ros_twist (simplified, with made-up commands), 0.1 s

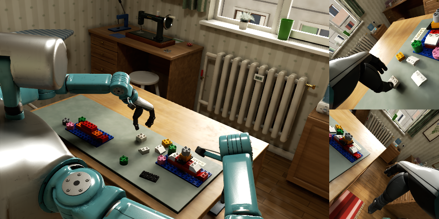R 480 -403 162, 0 0 -100, 100 0 0, 96, tips 15 -12 123, 21 106 124, 4 106 125. L 646 70 90, -1 0 -100, -96 27 1, 38, tips 15 -20 124, 21 -73 125, 4 -73 125. Camera -209 -617 750, 73 50 -47, 61 -79 9

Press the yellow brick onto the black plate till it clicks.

right_twist: {linear: {x: 0.000, y: 0.000, z: 0.000}, angular: {x: 0.00, y: 0.00, z: 0.00}}
right_gripper: {position: 0.096}
right_thumb: {thumb_x: 0.000, thumb_y: 0.000, thumb_z: 0.000}
right_index: {index_x: 0.000, index_y: 0.000, index_z: 0.000}
right_middle: {middle_x: 0.000, middle_y: 0.000, middle_z: 0.000}
left_twist: {linear: {x: 0.098, y: -0.153, z: -0.029}, angular: {x: 0.00, y: 0.02, z: -0.24}}
left_gripper: {position: 0.039}
left_thumb: {thumb_x: 0.000, thumb_y: 0.000, thumb_z: 0.000}
left_index: {index_x: 0.000, index_y: 0.000, index_z: 0.000}
left_middle: {middle_x: 0.000, middle_y: 0.000, middle_z: 0.000}
